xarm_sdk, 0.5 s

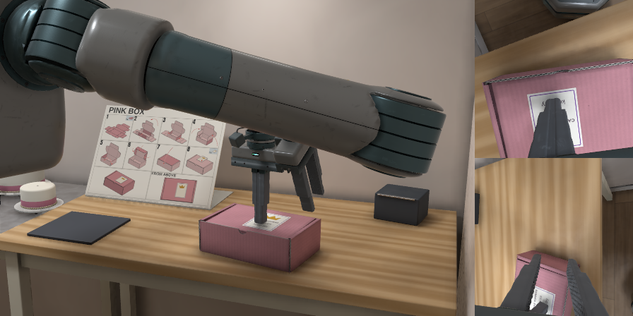R 579 -277 180, 46 9 -88, -87 -16 -47, 40. L 605 -118 94, 0 0 -100, -19 98 0, 0. Base. Camera -368 -933 529, 72 66 -23, 67 -74 0
right.set_servo_cartesian([579.2, -276.5, 180.2, -152.1, 0.0, -79.4])
right.set_gripper_position(266)
left.set_servo_cartesian([604.7, -117.9, 94.1, 179.9, 0.3, -169.2])
left.set_gripper_position(0)
base.move(0.0, 0.0, 0.0)

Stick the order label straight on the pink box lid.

right.set_servo_cartesian([579.1, -276.4, 179.7, -152.1, 0.0, -79.5])
left.set_servo_cartesian([602.6, -62.7, 181.9, 179.8, 0.4, -169.6])
left.set_gripper_position(266)
base.move(0.2, 0.0, 0.0)
